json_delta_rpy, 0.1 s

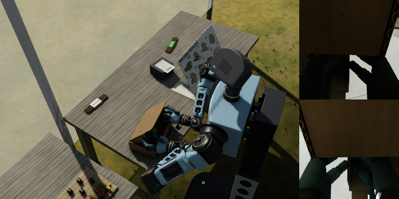R 433 -106 113, 99 -7 -7, 8 99 7, 0, tips 19 -7 131, 19 7 130, -19 7 131, -19 -7 131. L 432 106 116, 99 8 -7, -9 99 -7, 0, tips 18 6 131, 19 -7 130, -19 -8 131, -19 6 131. Base. Camera -68 917 1495, 32 -58 -75, -90 -43 -6

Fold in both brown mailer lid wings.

{}
